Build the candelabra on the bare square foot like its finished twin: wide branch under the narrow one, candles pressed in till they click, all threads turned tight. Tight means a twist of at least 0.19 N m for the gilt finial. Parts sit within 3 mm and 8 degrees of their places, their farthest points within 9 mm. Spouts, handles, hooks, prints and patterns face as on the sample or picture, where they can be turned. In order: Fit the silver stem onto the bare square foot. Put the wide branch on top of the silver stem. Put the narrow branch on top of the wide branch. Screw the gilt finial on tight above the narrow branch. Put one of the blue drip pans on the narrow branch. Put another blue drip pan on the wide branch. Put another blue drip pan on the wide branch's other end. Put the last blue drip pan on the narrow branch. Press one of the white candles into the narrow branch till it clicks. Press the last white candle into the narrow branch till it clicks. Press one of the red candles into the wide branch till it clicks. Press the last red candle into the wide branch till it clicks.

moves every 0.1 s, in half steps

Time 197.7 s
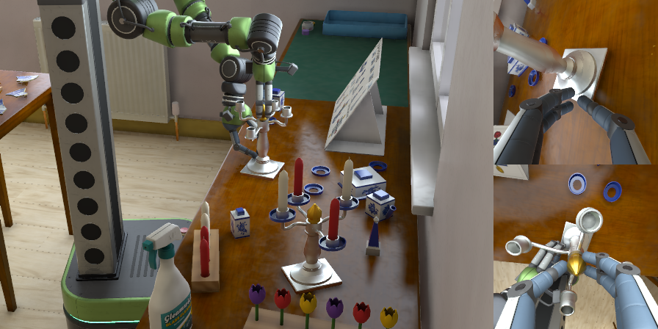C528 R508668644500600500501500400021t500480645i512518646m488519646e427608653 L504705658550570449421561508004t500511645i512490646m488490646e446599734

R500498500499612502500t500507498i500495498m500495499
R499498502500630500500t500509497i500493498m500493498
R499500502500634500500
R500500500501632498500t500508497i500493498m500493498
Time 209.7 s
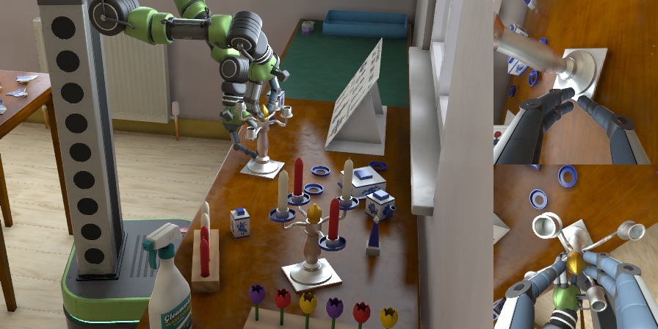C528 R508668644499600500440499420025t500477645i512520647m488520646e416607657 L504705658550570449422562508004t500511646i512490646m488490646e446599734

R500498500501366498500t500504499i500496499m500496499
R500498500502374501500t500509497i500492498m500493498
R500498500502414501500t500511496i500491497m500492497 Lt500518504
R502498501500458503500t500508497
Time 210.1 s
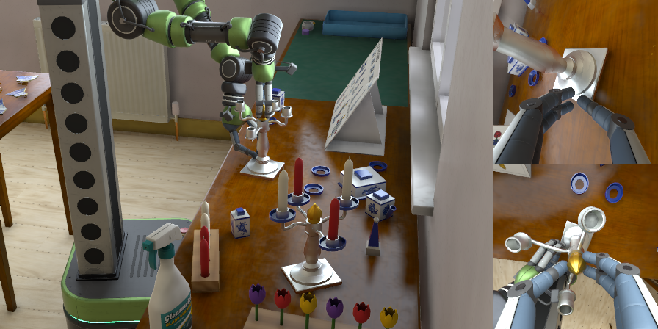C528 R508668644500600500510500401019t500481644i512518646m488517646e428608653 L504705658550570449422562508004t500511645i512490646m488490646e446599734

Rt500507498i500491497m500493498
hold
hold
R502498501498546499500
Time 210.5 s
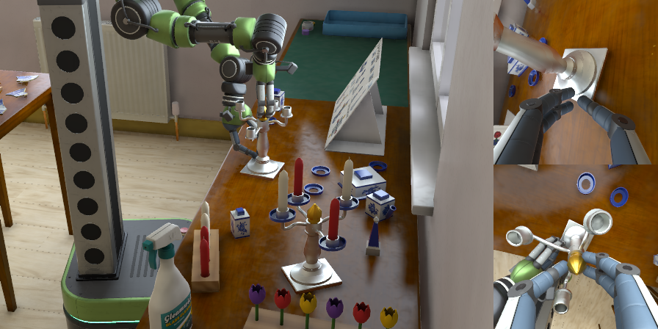C528 R508668644499600500516501401018t500481644i512518646m488517646e429608653 L504705658550570449422562508004t500511645i512490646m488490646e446599734

R502498501498592499500
R502498501498624499500
R503498500500632500500
R501498498500634500500 Lt500517505
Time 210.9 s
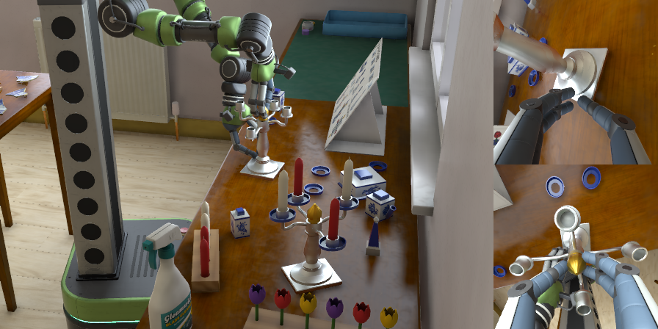C528 R508668644499600500453499412018t500481644i512517646m488517646e419608656 L504705658550570449422562508004t500511645i512490646m488490646e447599734

R501498498498632499500
R500498500498626499500
R500498500500618497500i500494498m500495498
R500498500500560497500t500503499i500497499m500498499
